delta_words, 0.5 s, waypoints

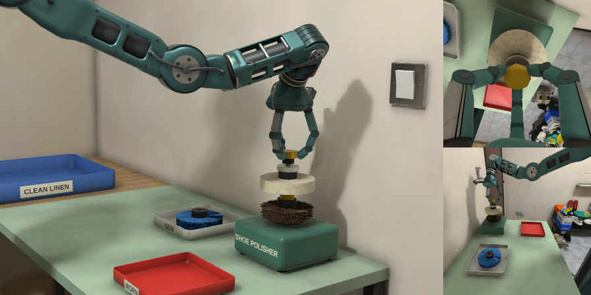R 147 241 1338, 0 100 0, 39 0 -92, 35, tips 0 -26 152, 23 13 152, -21 12 151. Base. Camera 479, 0 17 99, 100 -1 0

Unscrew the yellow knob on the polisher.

R left 1 away 1 cw 4 open 7t500496500i503502501m496502501 B500500500
